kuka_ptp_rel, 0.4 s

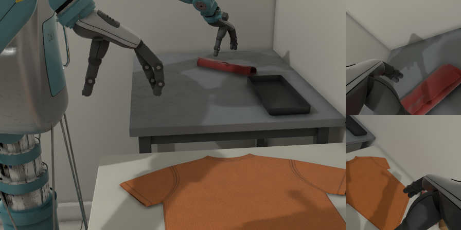R joints -16 60 62 131 78 -98 14, 332 -460 1073, 0 0 -100, 100 0 0, 96, tips 15 -12 123, 21 106 124, 4 106 125. L joints 98 36 -116 56 66 -57 81, 667 414 901, 0 0 -100, -70 -72 0, 96, tips 16 12 123, 21 -106 124, 4 -107 125. Torso joints 302. Base. Camera 372 -1208 1330, 6 92 -38, 100 -7 -3

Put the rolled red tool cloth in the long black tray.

R: PTP_REL {A1 0.00, A2 0.08, A3 -0.11, A4 -0.06, A5 -0.03, A6 0.08, A7 0.04}
L: PTP_REL {A1 -2.96, A2 -1.90, A3 0.78, A4 -5.23, A5 0.61, A6 2.40, A7 -2.00}
L: GRIP(87.9)
L: SET_thumb({thumb_x 0.1, thumb_y -11.5, thumb_z 1.0})
L: SET_index({index_x 0.1, index_y 10.0, index_z 0.4})
L: SET_middle({middle_x 0.1, middle_y 6.3, middle_z 0.0})
